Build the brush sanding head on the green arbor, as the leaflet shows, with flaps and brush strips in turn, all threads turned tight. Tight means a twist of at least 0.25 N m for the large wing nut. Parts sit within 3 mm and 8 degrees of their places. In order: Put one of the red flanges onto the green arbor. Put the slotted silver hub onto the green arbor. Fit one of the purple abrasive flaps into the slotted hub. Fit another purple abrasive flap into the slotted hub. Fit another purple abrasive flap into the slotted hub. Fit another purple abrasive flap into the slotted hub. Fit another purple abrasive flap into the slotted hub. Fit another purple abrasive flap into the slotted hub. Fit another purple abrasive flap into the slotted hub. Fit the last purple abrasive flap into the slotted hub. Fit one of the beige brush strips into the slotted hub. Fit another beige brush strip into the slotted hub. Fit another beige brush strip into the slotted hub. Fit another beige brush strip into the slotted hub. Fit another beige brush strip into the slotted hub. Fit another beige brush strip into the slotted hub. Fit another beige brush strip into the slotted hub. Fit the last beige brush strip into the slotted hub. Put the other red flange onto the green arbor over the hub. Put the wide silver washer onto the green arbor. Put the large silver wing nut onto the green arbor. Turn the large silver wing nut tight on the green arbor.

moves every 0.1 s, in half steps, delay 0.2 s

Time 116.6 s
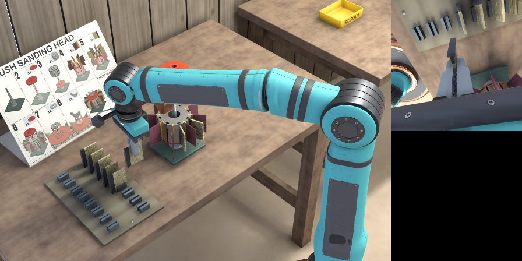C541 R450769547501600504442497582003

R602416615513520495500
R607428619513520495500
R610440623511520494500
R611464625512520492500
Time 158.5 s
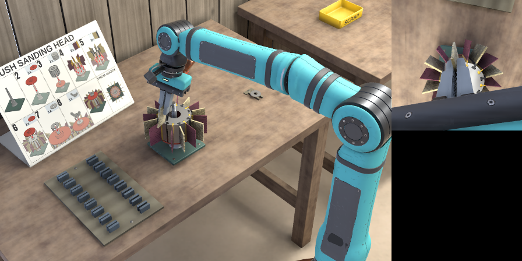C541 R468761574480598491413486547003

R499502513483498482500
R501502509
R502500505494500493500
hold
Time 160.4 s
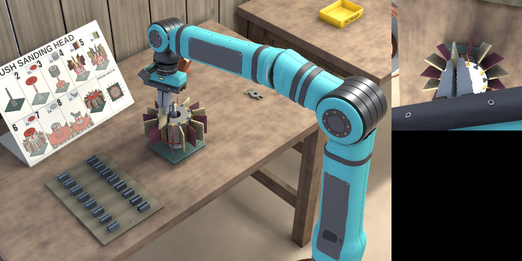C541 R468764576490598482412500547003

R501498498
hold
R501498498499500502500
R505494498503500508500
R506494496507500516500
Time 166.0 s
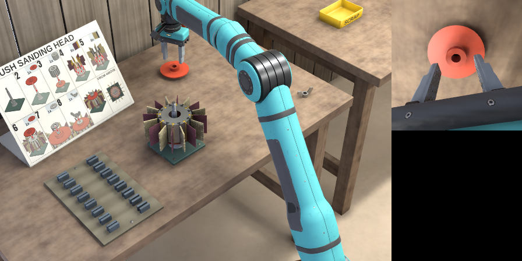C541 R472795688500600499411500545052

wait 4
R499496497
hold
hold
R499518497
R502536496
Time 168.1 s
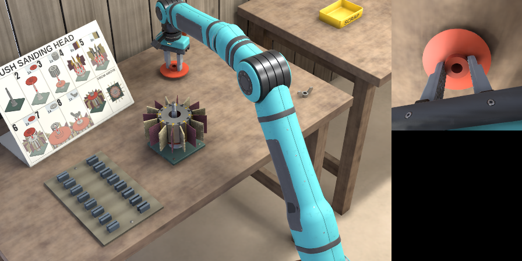C541 R472802688500600500411500545034

R504396385
R504400363
R505414351
R505422346
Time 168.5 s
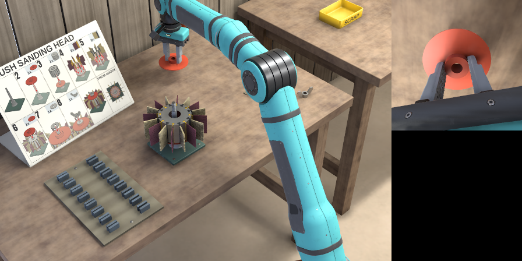C541 R472790680500600500411500545034

R504428342
R505430340
R506434338
R506438338
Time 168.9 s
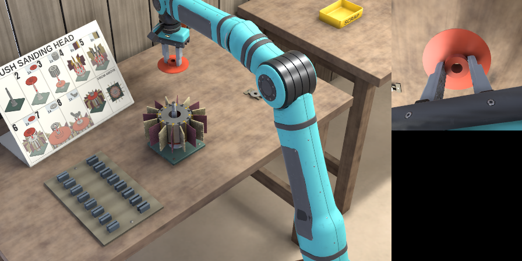C541 R473774653500600500411500545034

R504442337
R504444337
R505448336
R506454338
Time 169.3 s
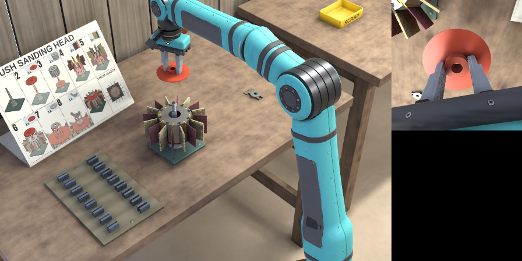C541 R474764626500600500411500545034

R506464353
R505478377
R503498419
R501514455
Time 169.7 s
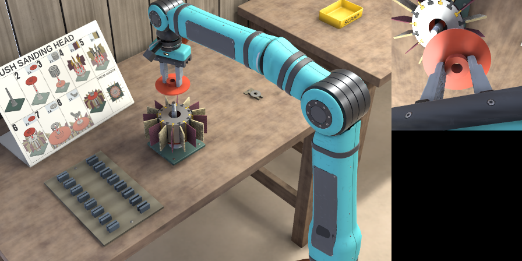C541 R474756599500600501411500545034

R501516483
hold
hold
hold
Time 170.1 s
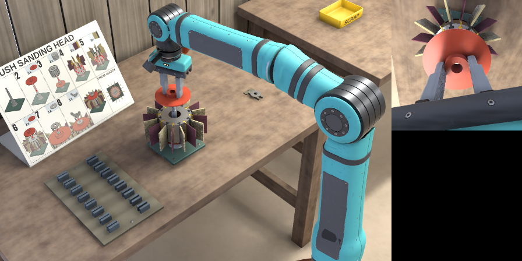C541 R474758589501600500411501545034

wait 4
R504496502
hold
hold
hold
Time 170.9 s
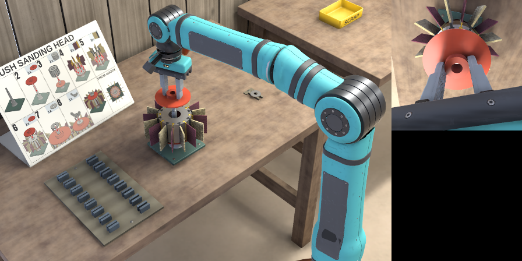C541 R474758589501600500411501545034

hold
R502514496
R502532496
R502550496499500502500
R503554499
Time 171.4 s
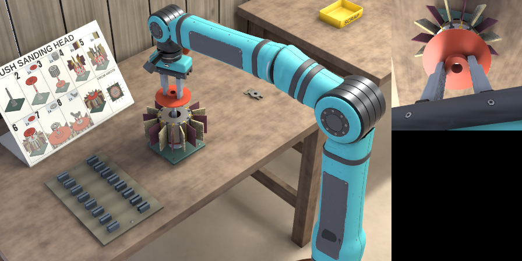C541 R475758589500600500411501545034

R502548501
R504540502502498501500
R504526502503486499500
R504516500503474499500
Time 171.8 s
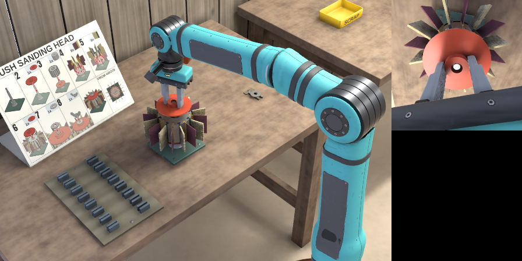C541 R475767589500600499411500545034

R503506499501462498500
R504502495498460499500
R504500495498458499500
R503500493497458501500
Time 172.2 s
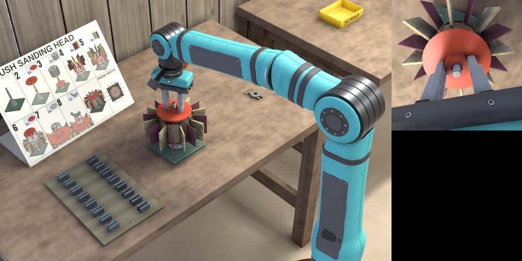C541 R475771589500600500406500534034

R500500494497458501500
R500500496499458502500
R498500499499458502500
R498500499501456503500
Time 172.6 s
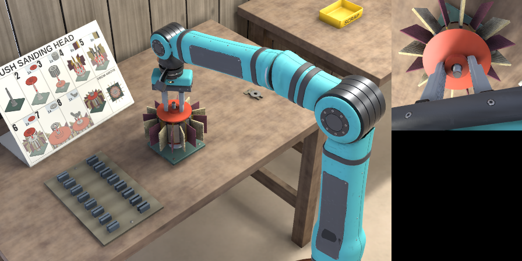C541 R475771589500600500401500510034

R498500499499456502500
R500500496499458502500
R500500496499458502500
R502502496500460500500
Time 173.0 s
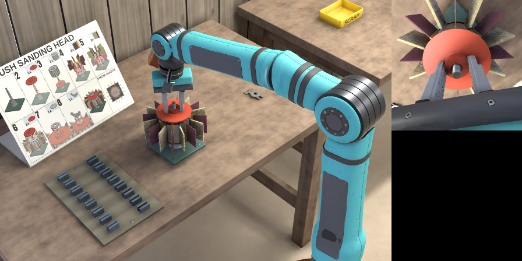C541 R475772589499600500401499486034

R502508496500472500500
R503512499500484500500
R503512499
hold
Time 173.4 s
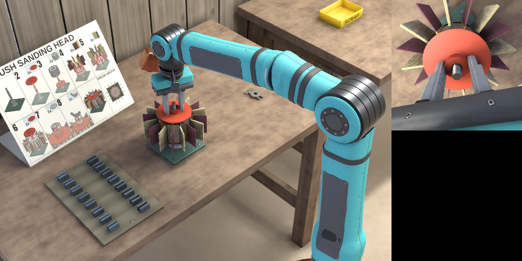C541 R475772589500600500407500464034

hold
R501498498
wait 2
R501498498500500500516
hold
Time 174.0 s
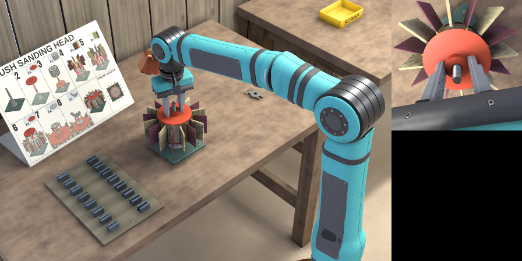C541 R475774589500600500408500461034

hold
hold
R503482499
R503454499
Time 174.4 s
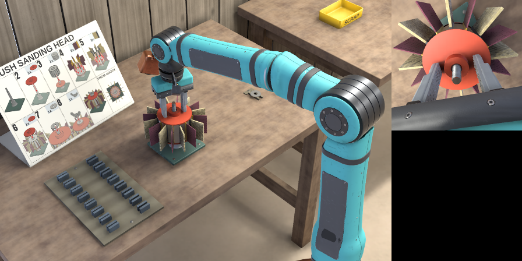C541 R475774589500600500408500461050

R507428503
R515414511
R537426532500496500500
R569450563500492500500
